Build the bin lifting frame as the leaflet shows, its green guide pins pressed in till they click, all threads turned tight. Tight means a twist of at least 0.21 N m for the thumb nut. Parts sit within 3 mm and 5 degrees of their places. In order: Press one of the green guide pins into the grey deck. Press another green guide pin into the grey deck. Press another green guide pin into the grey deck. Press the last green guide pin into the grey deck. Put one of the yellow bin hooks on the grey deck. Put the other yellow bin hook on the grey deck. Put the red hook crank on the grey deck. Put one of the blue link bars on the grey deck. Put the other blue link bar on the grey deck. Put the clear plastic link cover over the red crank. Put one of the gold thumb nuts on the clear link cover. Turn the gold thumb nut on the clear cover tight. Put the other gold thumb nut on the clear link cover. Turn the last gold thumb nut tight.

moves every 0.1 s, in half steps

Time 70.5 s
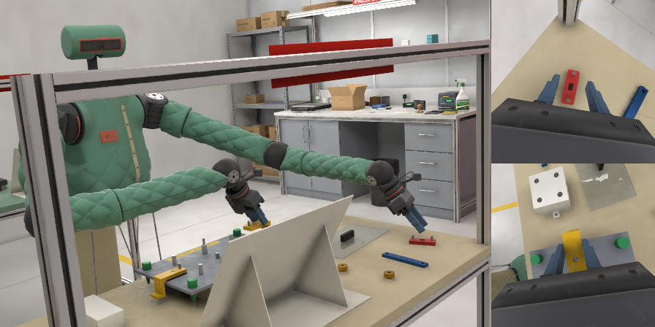C511 R502625662541583539569500428033e368586583 L630642666555580475458500409050e522593781

R498520498502502500500 L496522500500502500500
R498528498 L498534500500504500500
R498532500 L498536500
R498526500500500498500 L496530500
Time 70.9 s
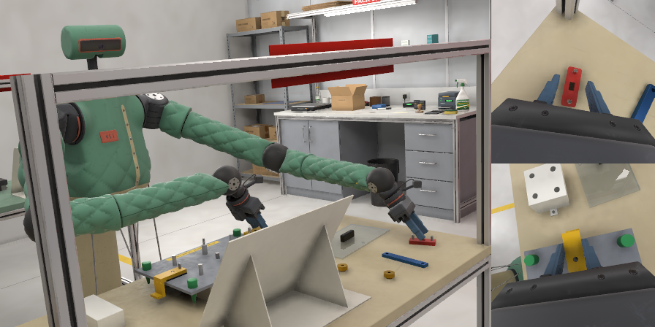C511 R502631661541583539569500427033e367589583 L630649666554580474457500410050e520595780

R498520500 L496518502
R496514500 L496506502
R496514502
R498514500
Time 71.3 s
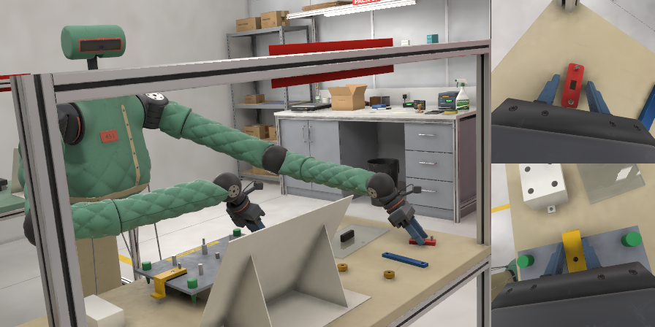C511 R502635661542582539569500427033e366591584 L630653666554580474457500410050e520596779

R498512500
R498504500
hold
hold
R498500500500500500515 L498496500500500500460
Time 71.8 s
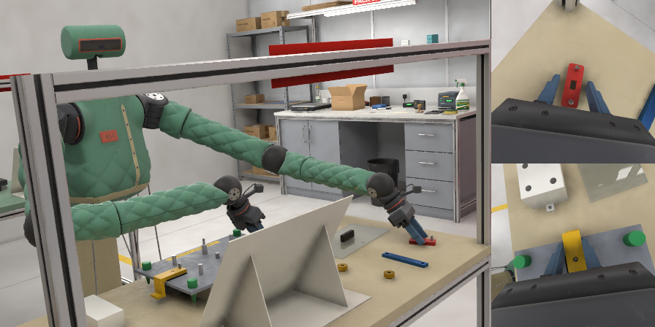C511 R502637661541582539569500427033e366592584 L630652666554580474457500410050e520596779

L498496500500500500460
L498496500500500500460
L498496502500500500490
R498486502 L496486502500500500490
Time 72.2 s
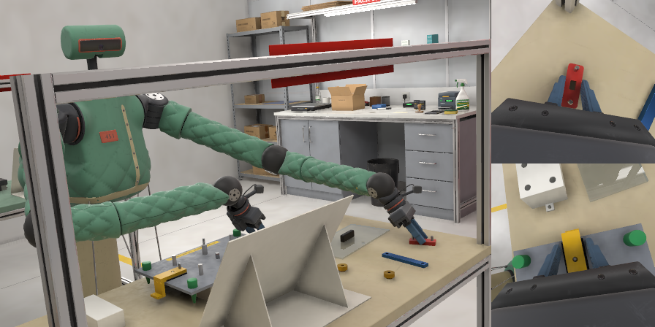C511 R502638661541582539569500427048e366592584 L630652666554580474456500410029e520596779

R496464502 L496470502500500500490
R491442493 L483448508500504498500
R479426474498498502500 L457432518500510500500
R468426455 L432430524500514500500
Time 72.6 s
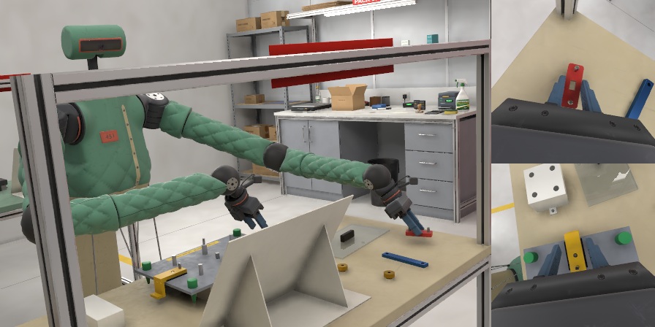C511 R502630660541582539569500427048e364587582 L628646667554580473455500411029e522595787

R456430436498498502500e459458474 L411434516498516500500
R446444421498498502500e445460473 L396446506500518500500
R444456415498498502500e439466475 L389458496500518502500
R444468413498498502500 L389466490500518502500
